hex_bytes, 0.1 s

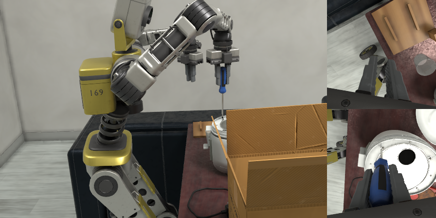R 184 495 1674, -3 100 -1, 94 4 33, 24. L 83 574 2014, -1 100 0, 72 0 -70, 15. Base. Camera 817, -2 33 94, 100 7 0

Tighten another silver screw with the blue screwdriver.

7FC7FE7E67FE7FF7BEFFF800800800800800800DE3800800800
